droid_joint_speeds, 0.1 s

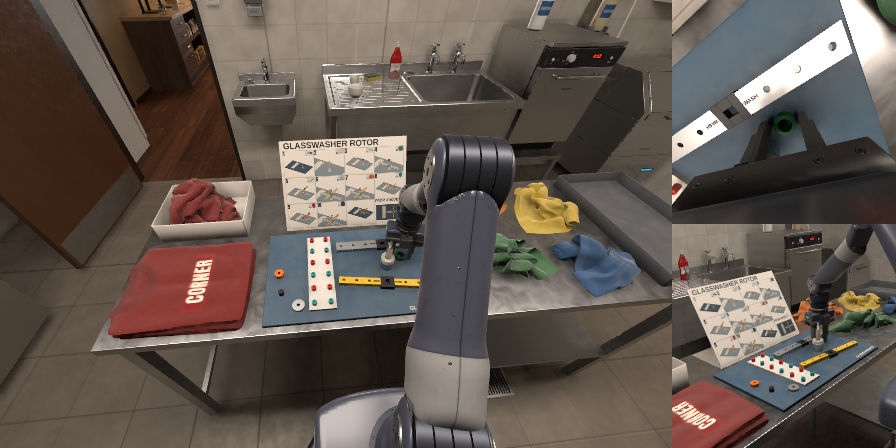R joints 13 49 81 0 50 3, 544 -107 28, 0 0 -100, -26 -96 0, 41. Torso joints 527. Base. Head -6 45. Camera 23 145 706, 70 -7 -71, -10 -100 0

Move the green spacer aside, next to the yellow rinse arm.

[-0.01, 0.02, 0.01, 0.00, -0.03, 0.01, 0.63, 0.000, 0.000, 0.000, 0.00, 0.00, 0.00]
